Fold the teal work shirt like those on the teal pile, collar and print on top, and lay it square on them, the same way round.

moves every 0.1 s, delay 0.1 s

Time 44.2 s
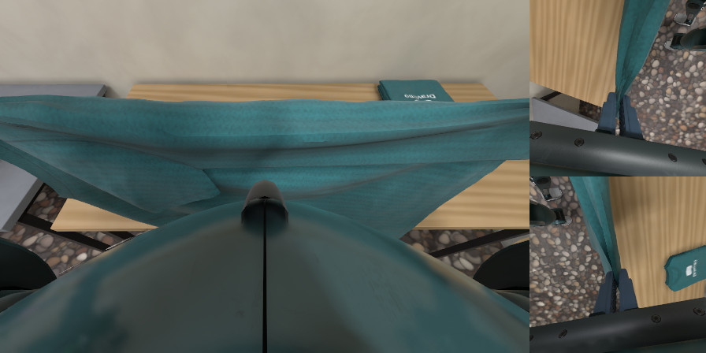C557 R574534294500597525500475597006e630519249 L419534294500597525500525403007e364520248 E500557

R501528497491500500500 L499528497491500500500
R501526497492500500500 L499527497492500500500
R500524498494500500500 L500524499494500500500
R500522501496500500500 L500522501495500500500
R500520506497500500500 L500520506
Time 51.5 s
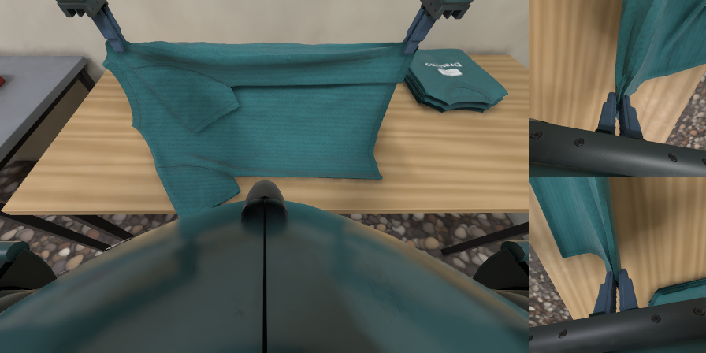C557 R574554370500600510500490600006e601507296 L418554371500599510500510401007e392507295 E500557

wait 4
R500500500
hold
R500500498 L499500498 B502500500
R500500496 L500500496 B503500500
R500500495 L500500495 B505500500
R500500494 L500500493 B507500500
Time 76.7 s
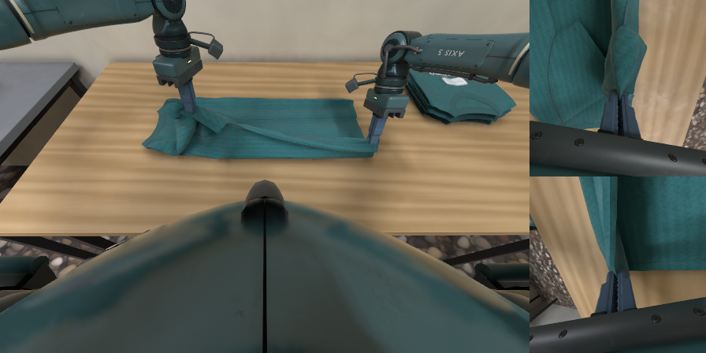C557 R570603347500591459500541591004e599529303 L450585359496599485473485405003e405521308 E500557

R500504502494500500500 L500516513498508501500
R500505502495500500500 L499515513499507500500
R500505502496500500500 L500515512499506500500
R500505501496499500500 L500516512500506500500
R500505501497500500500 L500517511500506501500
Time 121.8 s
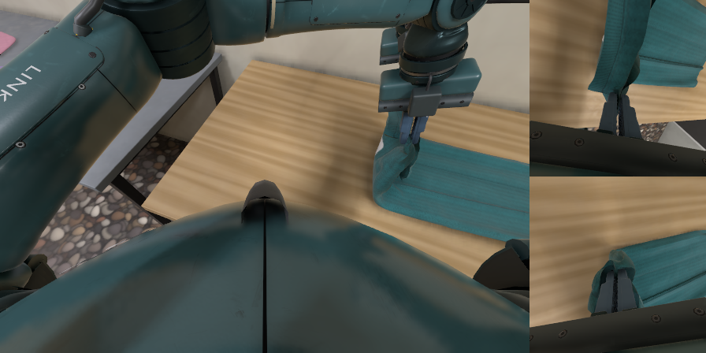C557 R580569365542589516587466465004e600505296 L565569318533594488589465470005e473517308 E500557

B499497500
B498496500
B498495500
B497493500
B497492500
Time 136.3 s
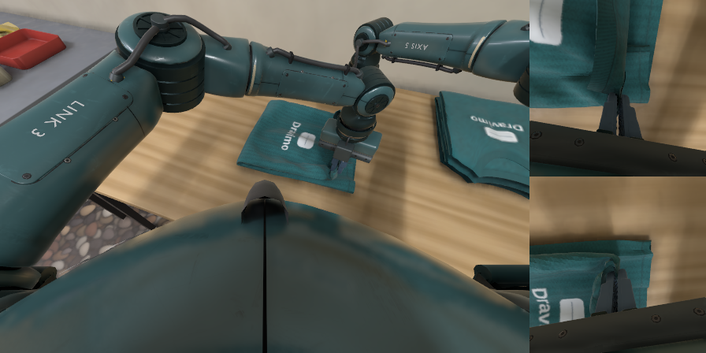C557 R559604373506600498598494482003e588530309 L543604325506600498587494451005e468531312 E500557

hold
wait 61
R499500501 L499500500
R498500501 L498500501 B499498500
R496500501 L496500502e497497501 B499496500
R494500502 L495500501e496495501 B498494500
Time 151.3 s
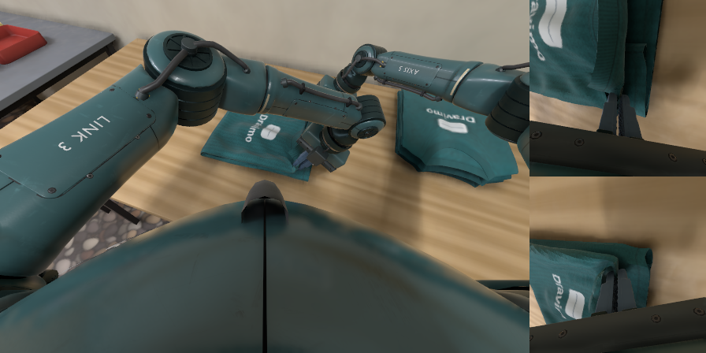C557 R536610382459590515590543488003e590543308 L519610332459590515576543451005e473535310 E500557

R496497501499500500524 L496498501500500499521
R495495502 L495496502
R495495502500500499520 L495495502499500499519
R496495502500500498500 L496495501499499498500
R498496501499500496515 L497496501498499496515
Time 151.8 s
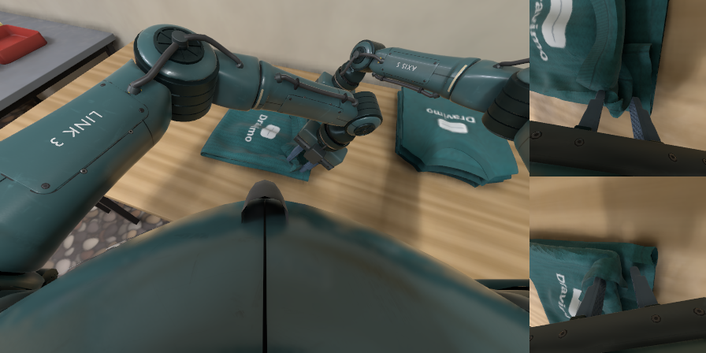C557 R534609383460590515590542488041e588542309 L518609333460590515576542451041e470534311 E500557

R501495500497500494500 L501496500498500494500
R503495499496501492505 L503495499497499492506
R506493498495502490500 L506493497497498489500
R507491497495504488500 L507491497496496487500
R506488497494505487500 L506488498496495487500
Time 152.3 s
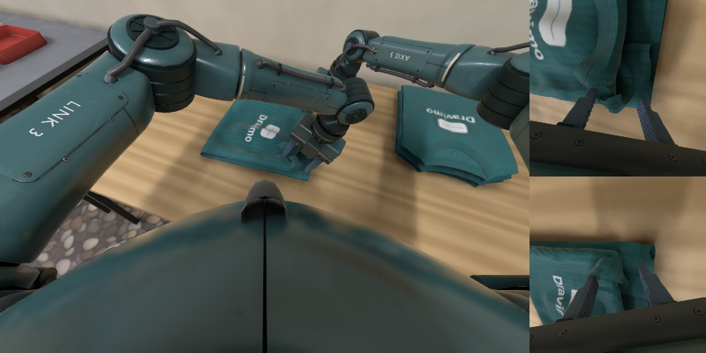C557 R535606382473596509595528484060e583537312 L519606333474596510583528451060e461532314 E500557

R505487498494506487500 L505487498496494487500
R503485499494507488500 L503485499497493487500
R501484500495508488500 L501484499497492488500
R498484501496508490500 L498485500497492490500
R497488501497507493500 L497488501497493493500
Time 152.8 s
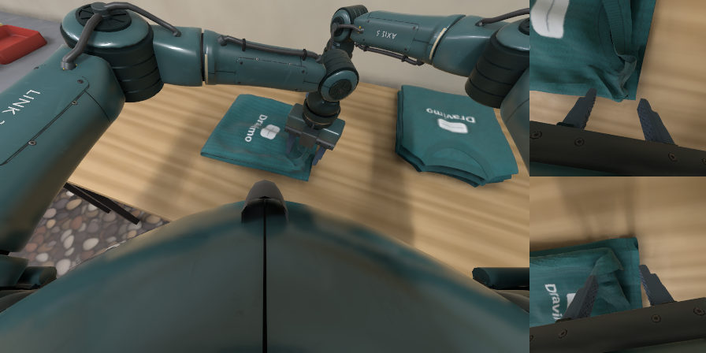C557 R537599381493600502596507472060e575531314 L521599332494600503591507460060e451530316 E500557

R498493501499504496500 L498493501498496496500
hold
hold
hold
hold
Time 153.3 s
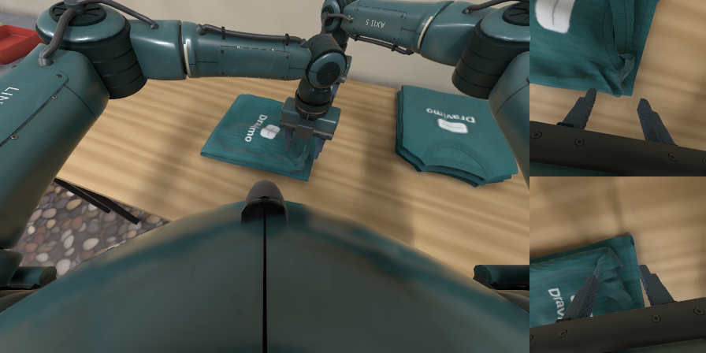C557 R536596382500600500594500465060e570529316 L520596332501600500594499465060e446530317 E500557

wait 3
R497500499499500500495
R493501498499500500486
R488502496
R485503495500500500477
R485504496
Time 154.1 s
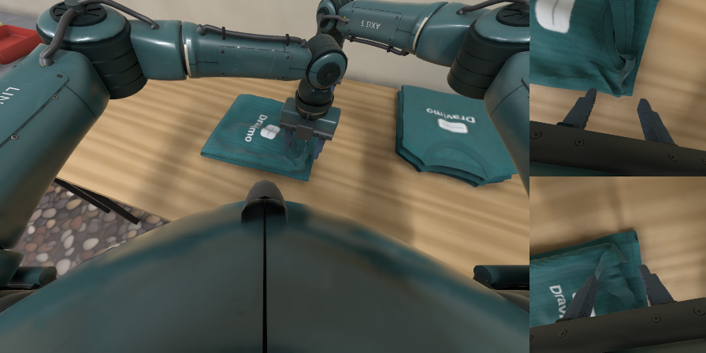C557 R533596381500600499594500465060e569530316 L520596332500600500594499465060e447530317 E500557

R485505496500500500468
R486506496
R487506496500499501477
R487506496
R488507496500500500489
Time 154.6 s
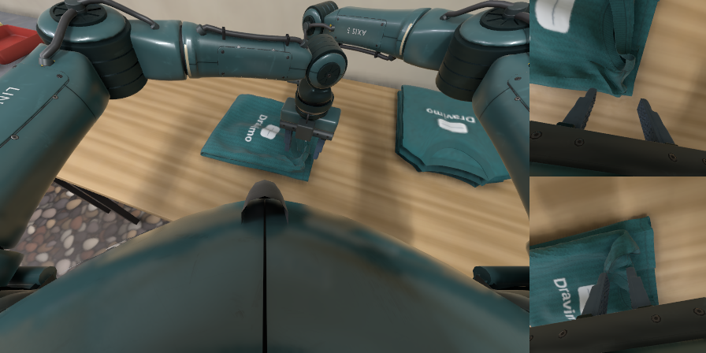C557 R526599378500600499594500466022e566531316 L520596332501600500594499465060e447530317 E500557

R488508496
R488510496500500500494
R489512496
R490513496
R492513497
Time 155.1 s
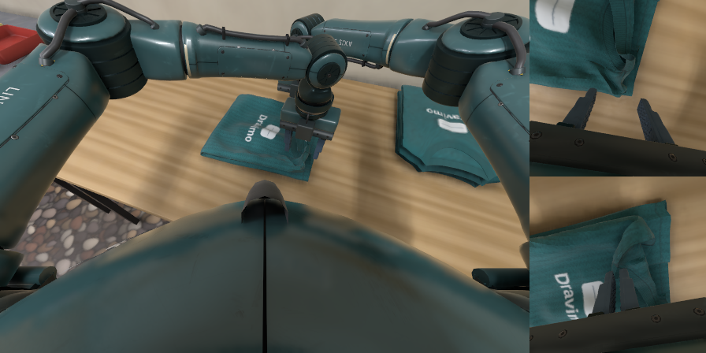C557 R519605376500600499594500466008e562534317 L520596332500600500594499465060e447530317 E500557

R494512498
R496512499
R498511500500500500503
R499509500500500500503
R499506500500500500503
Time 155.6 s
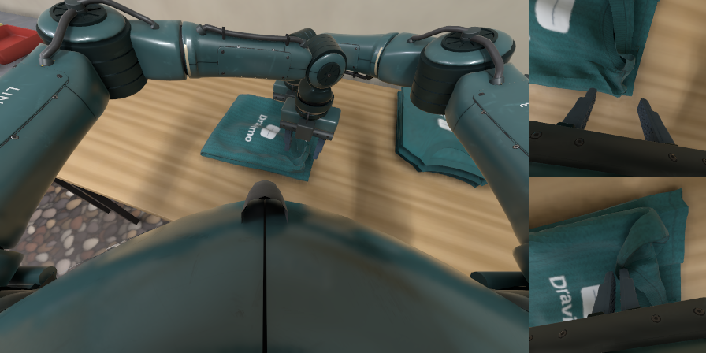C557 R517610376500600499594500466011e560536317 L520596332501600500594499465060e447530317 E500557

R499503500500500500496
R500501500
hold
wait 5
R500501500
R500504500
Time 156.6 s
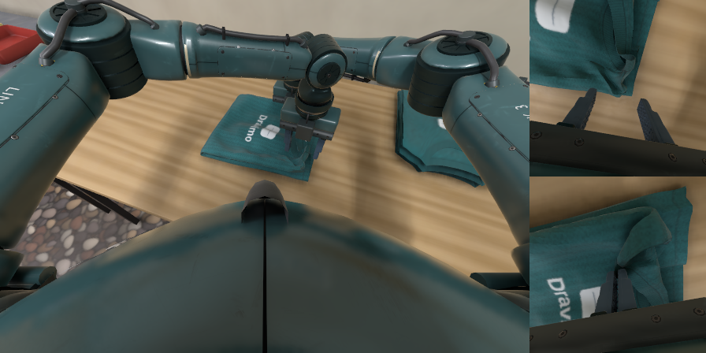C557 R517611376500600499594500466004e559537317 L520596332501600500594499465060e447530317 E500557

R500506500501501500500
R500506501
R501505501
R502504500
R504503499
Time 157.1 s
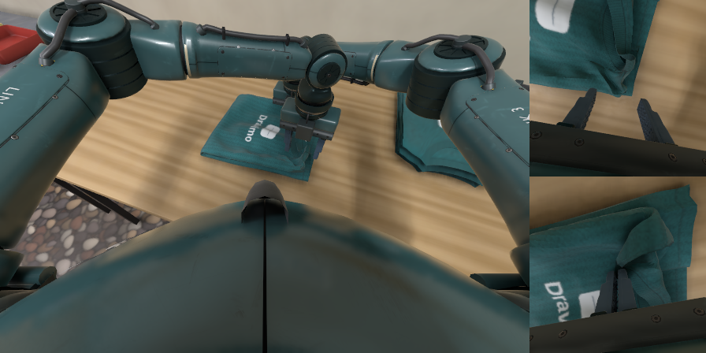C557 R517614376500600500594500465004e559539317 L520596332501600500594499465060e447530317 E500557

R506502498
R507501498
R507500498
R506501499
R506501499
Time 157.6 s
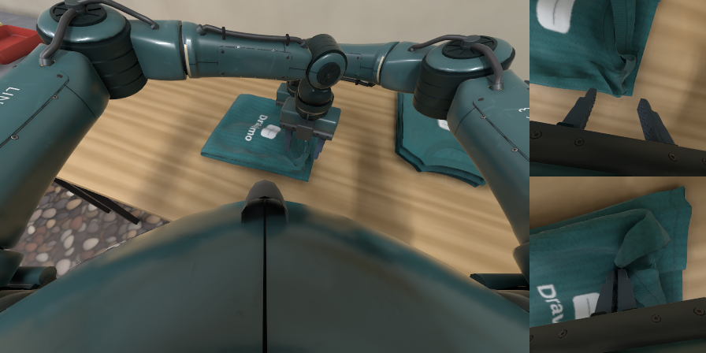C557 R520614375500600500594500465004e562538317 L520596332501600500594499465060e447530317 E500557

R506501498
R507500498
R506501499
R506501499
R506501499
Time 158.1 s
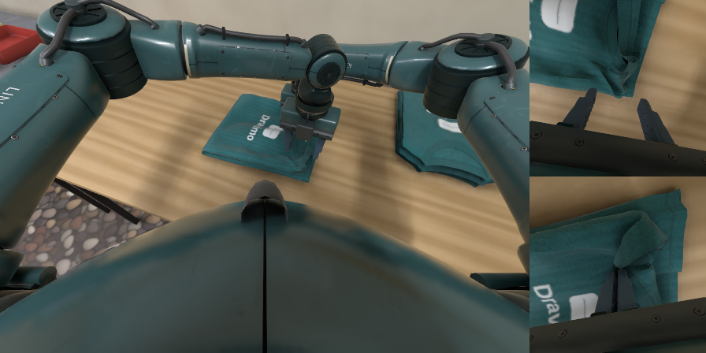C557 R523614374500600500594500465004e565538316 L520596332501600500594499465060e447530317 E500557

R507500498
R506501498
R506501499
R506501499
R507501498
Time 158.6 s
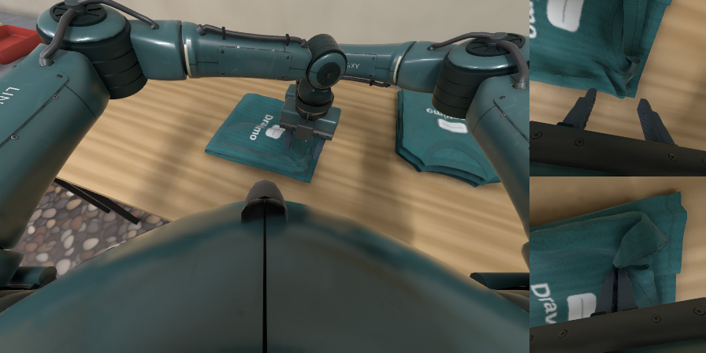C557 R526614374500600500594500465004e568537316 L520596332501600500594499465060e447530317 E500557

R507501498
R507501499
R506501499
R506501498
R506501498
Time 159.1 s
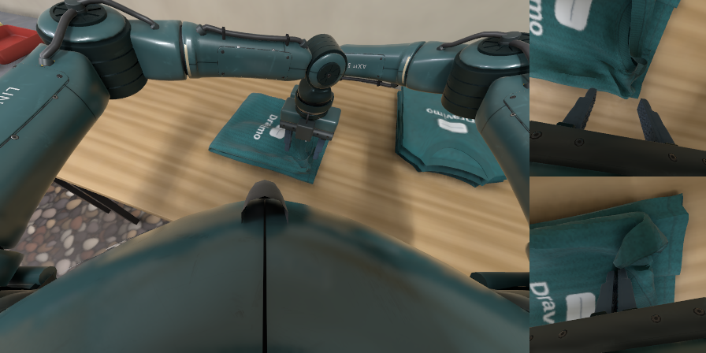C557 R529615373500600500594500465004e572537315 L520596332501600500594499465060e447530317 E500557

R506501499
R506501499
R506501499
R506500499
R505500499
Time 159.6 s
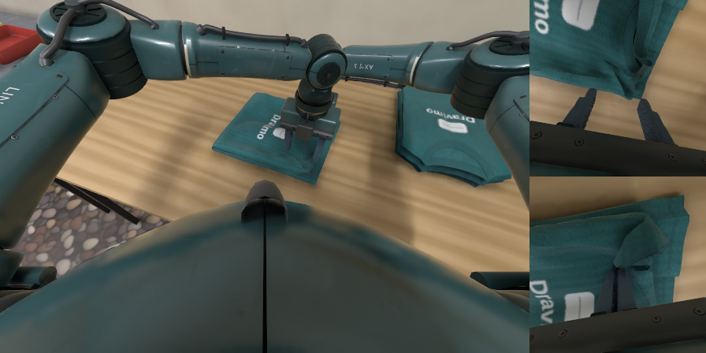C557 R532615372500600500594500465004e574537315 L520596332501600500594499465060e447530317 E500557

R505501499
hold
hold
hold
hold
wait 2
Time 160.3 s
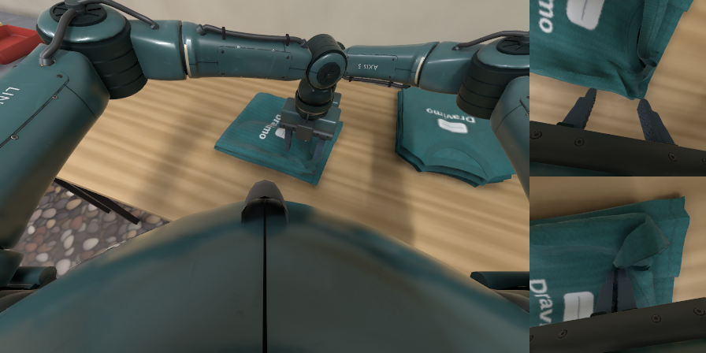C557 R534615372500600500594500465004e576536314 L520596332501600500594499465060e447530317 E500557

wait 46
L500500500500500500503
L499500501
L497500503
L495501504500501500500e496496500
L495501504
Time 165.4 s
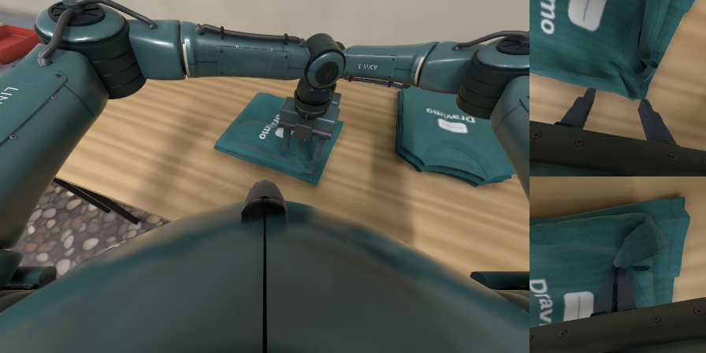C557 R534615372500600500594500465004e576536314 L519596333501600500594499465063e446530317 E500557

L495500503500501500506
L495500503
L495500504500501500500
L495500504
L495500503500501500500
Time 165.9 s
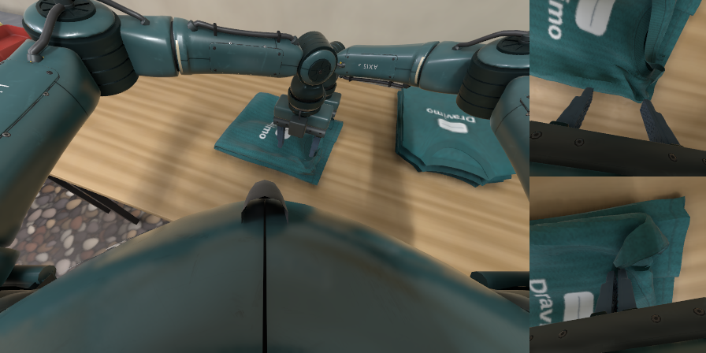C557 R534614372500600500594500465004e576536314 L516596335501600500593499464069e444529317 E500557

L495501503
L496501504500501500500
L496501504500501501505
L495500503500501501500
L495500503500502500500
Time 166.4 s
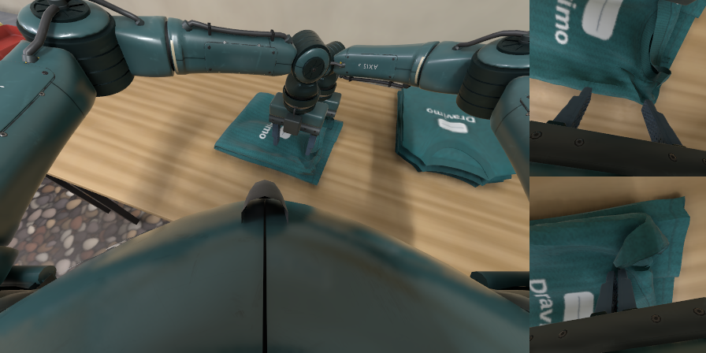C557 R534614372500600500594500465004e576536314 L514596337500600500592500462074e442529317 E500557

L495500504
L495501504500501500500
L495501504500501500500
L495501504
L496501504500501500506
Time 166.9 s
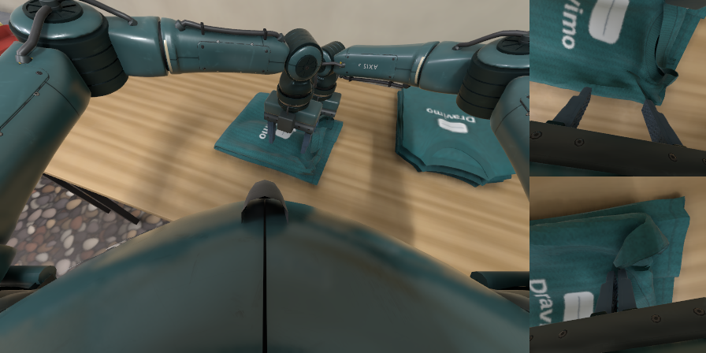C557 R534614372500600500594500465004e576536314 L511596339500600500592500460074e440529317 E500557

L496501503
L495501503500502500500
L495501504
L495501504500501500500
L495501504500501500500
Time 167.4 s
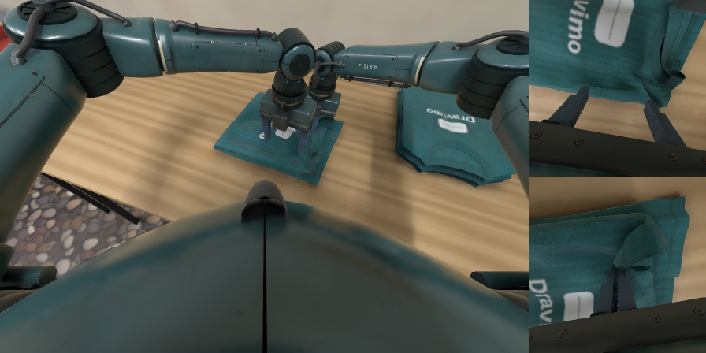C557 R534614372500600500594500465004e576536314 L509597340500600500591500458080e438530317 E500557

L495501503500501500505
L496501503500501500500
L496501503
L495502504500501500500
L495502504
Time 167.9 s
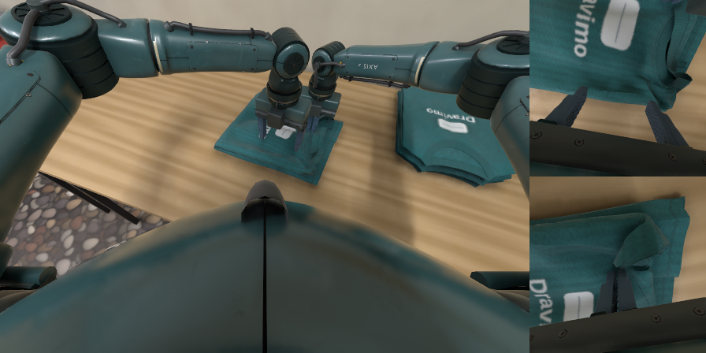C557 R534614372500600500594500465004e576536314 L506597342500600500590500456085e436530317 E500557

L495502504500501501500
L496502504
L496503503500501500503
L496504503
L496504503
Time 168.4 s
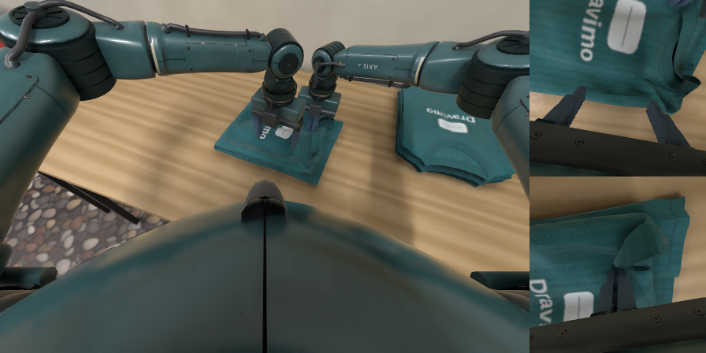C557 R534614372500600500594500465004e576536314 L504598344500600500589500455088e435531317 E500557

L497504503
L497504503
L496504502
L496504502
L497505502
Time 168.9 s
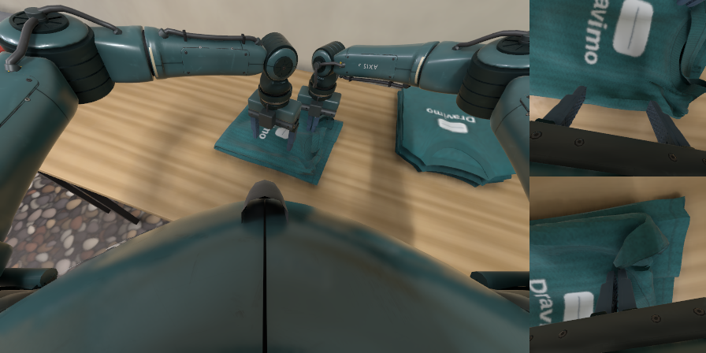C557 R534614372500600500594500465004e576536314 L502600345500600500589500455088e434532317 E500557

L498505503
L498505502
L498505502
L497505502
L497505502
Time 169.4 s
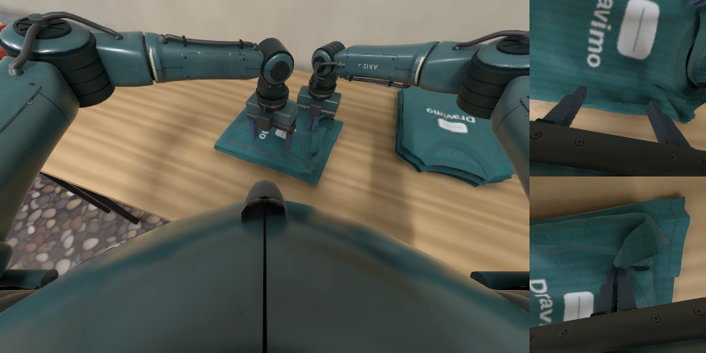C557 R534614372500600500594500465004e576536314 L501603346500600500589500455088e433534317 E500557

L498506502
L499506501
L500506500
L500506500
L499506501e501498500
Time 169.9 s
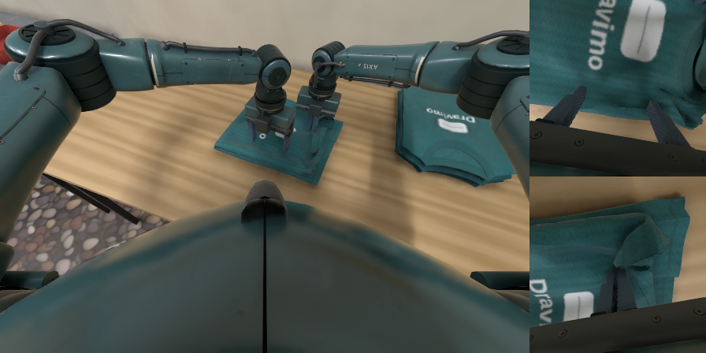C557 R534614372500600500594500465004e576536314 L500606347500600500589500455088e433535317 E500557

L499506501e501499500
L499505501
L500506500
L500506500
L500507500
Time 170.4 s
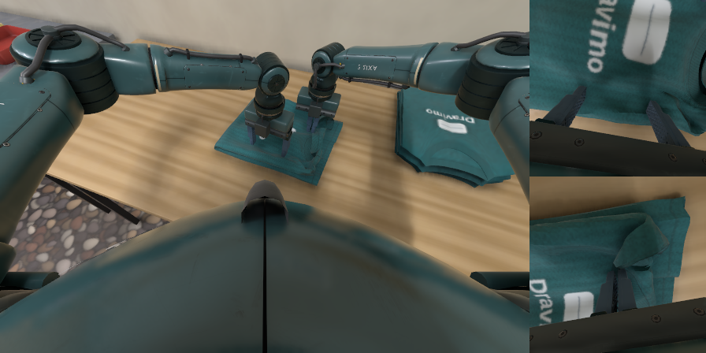C557 R534615372500600500594500465004e576537314 L500610347500600500589500455088e433536317 E500557

L499506500
L500506500
L500506500
L500505500
hold
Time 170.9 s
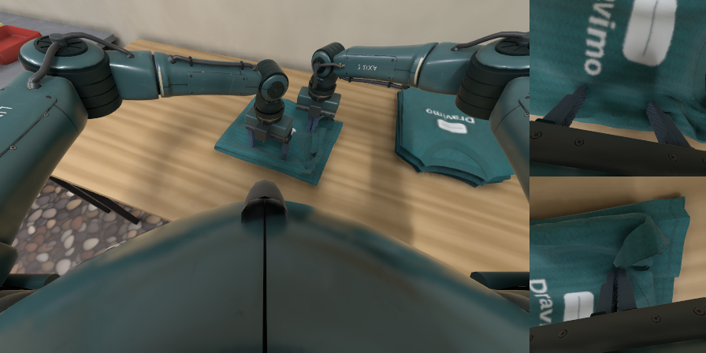C557 R534615372500600500594500465004e576537314 L499613347500600500589500455088e433538317 E500557

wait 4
L500501500
L500502500
L500503500
L500503501
L500503501
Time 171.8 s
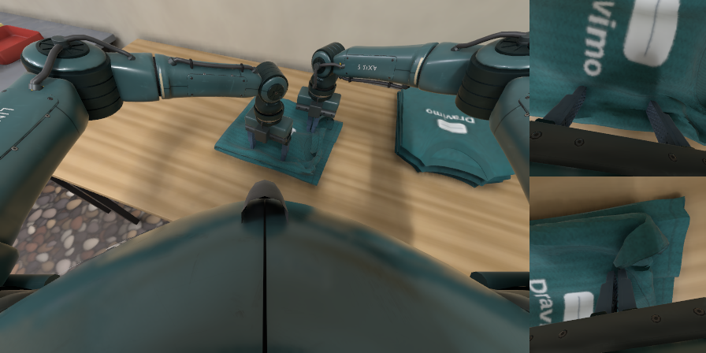C557 R534615372500600500594500465004e576537314 L499614347500600500589500455088e433539317 E500557

L500503500
L500503500
L500503500
L500503500
L500503500
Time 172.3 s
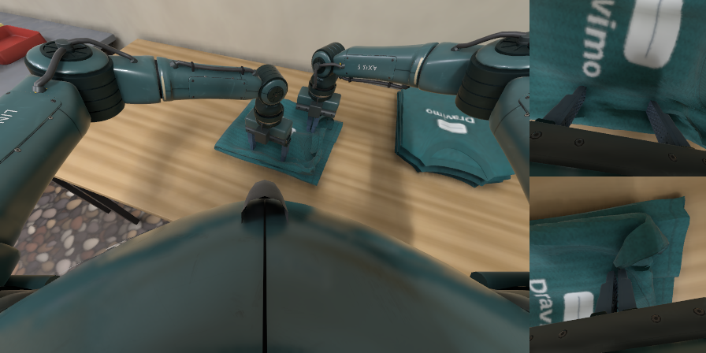C557 R534615372500600500594500465004e576537314 L499615347500600500589500455088e433540317 E500557

L500503500
hold
L500502500
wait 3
R502501500 L500502500
R504501499 L500503500
R506501499
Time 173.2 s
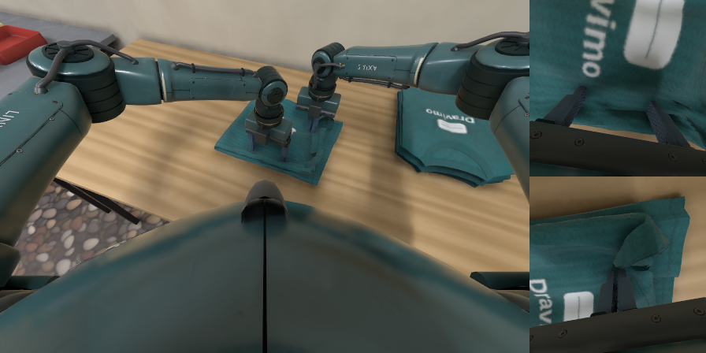C557 R534615372500600500594500465004e576537314 L499616347500600500589500455088e434540317 E500557

R507501499
R507501499
R507501499
R506501499
R506501499
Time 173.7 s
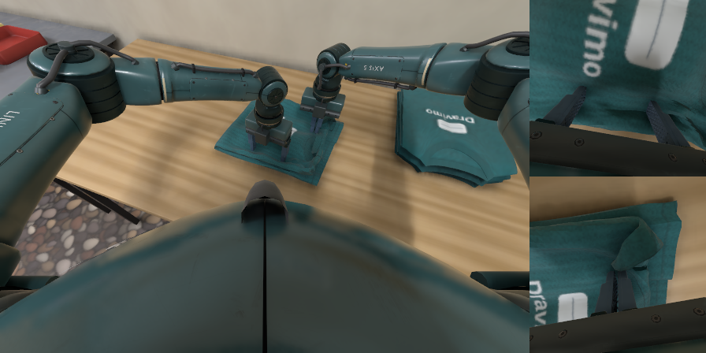C557 R537615371500600500594500465004e579536313 L499616347500600500589500455088e434540317 E500557

R506501499
R507501499
R507501499
R506501499
R506501498
